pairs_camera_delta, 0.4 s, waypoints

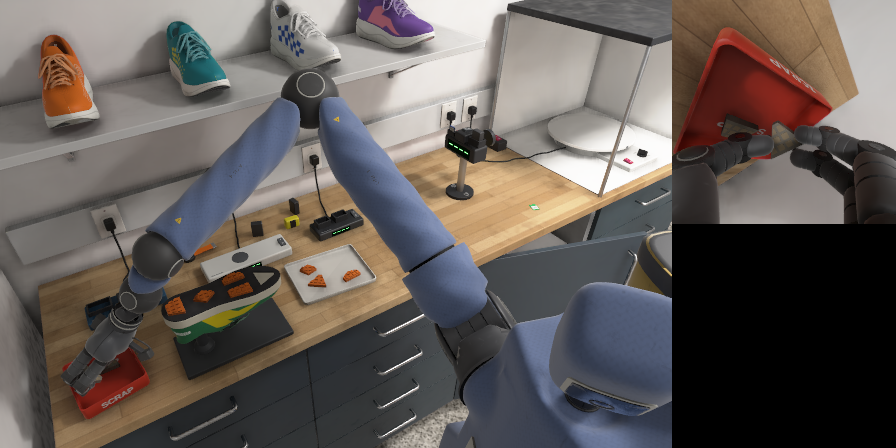R -520 319 1029, -57 72 40, -23 33 -92, 21, tips 0 -23 159, 15 21 161, -15 18 160. Base. Camera 1680, -4 -80 -59

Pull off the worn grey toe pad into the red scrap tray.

position x=+0 y=+14 z=+9 rotation rx=-0.1 ry=-0.1 rz=+0.1 grip=-2 thumb thumb_x=+0 thumb_y=-1 thumb_z=+0 index index_x=+0 index_y=+1 index_z=+0 middle middle_x=+0 middle_y=+1 middle_z=+0
